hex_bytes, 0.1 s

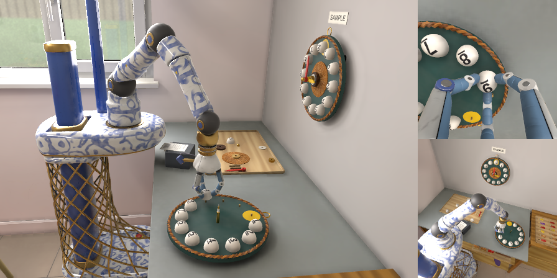R 8 585 944, 0 100 0, 61 0 79, 31, tips 0 -24 146, 20 11 145, -20 11 146. Base. Camera 660, 1 38 92, 100 -3 0

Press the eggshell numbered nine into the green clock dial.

8018048417FC8067F2E44800800800800800800800800800800800800
